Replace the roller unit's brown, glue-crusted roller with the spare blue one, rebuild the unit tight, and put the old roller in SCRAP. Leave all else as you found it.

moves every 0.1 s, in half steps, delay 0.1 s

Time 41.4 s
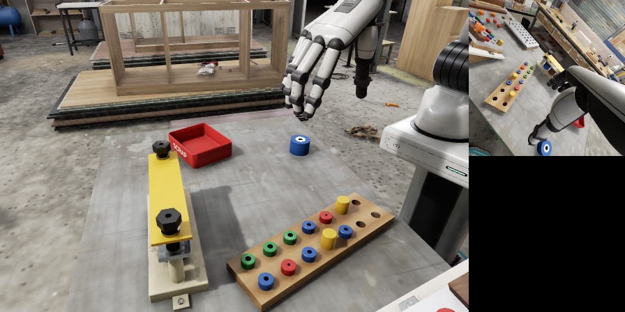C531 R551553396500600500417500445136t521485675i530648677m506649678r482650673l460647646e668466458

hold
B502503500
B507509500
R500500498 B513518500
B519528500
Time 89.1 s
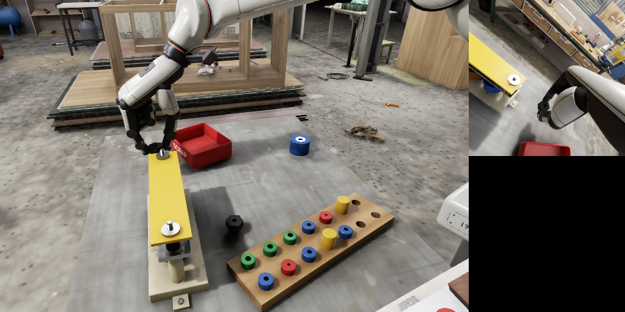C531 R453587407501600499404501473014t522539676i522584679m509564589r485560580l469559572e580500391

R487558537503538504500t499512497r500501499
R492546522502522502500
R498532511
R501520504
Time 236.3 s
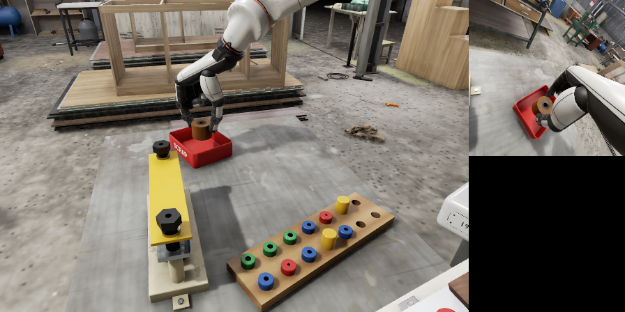C531 R478582435501600499412501548029t522530677i521596678m509564588r486561579l469560572e599481388

R497494517
hold
R502496498
hold
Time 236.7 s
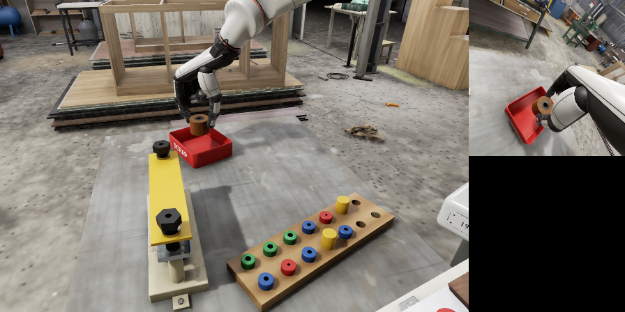C531 R477582438500600500412500548029t522530677i521596678m509564588r486561579l469560572e599481389

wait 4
R502496498
hold
hold
hold
R504512499
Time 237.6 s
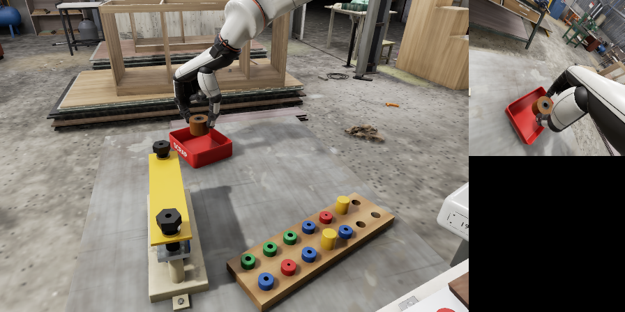C531 R477582437500600500412500548029t522530677i521596678m509564588r486561579l469560572e599481389

R504530499
R502546500
R500546498
R502538498
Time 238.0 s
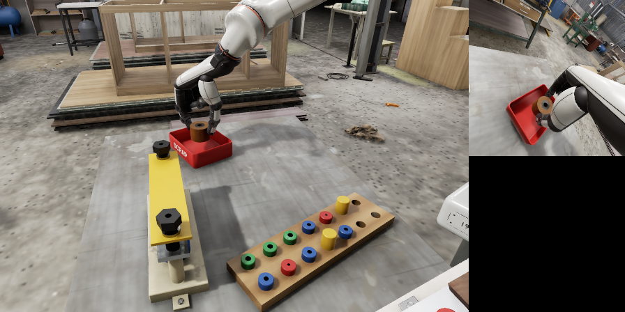C531 R477589437500600500412500548029t522530677i521596678m509564588r486561579l469560572e596484390

R502524498
R504518499
R502512500t501519496
R502504500
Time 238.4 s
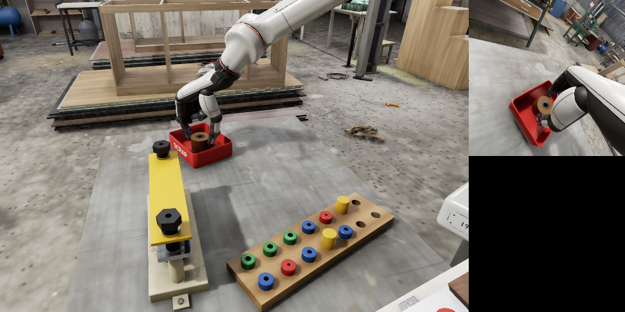C531 R477596437500600500412500548029t522530677i521596678m509564588r486561579l469560572e595485391

hold
hold
R502500500
Rt501514498i502487497
Rt501505499i501495499
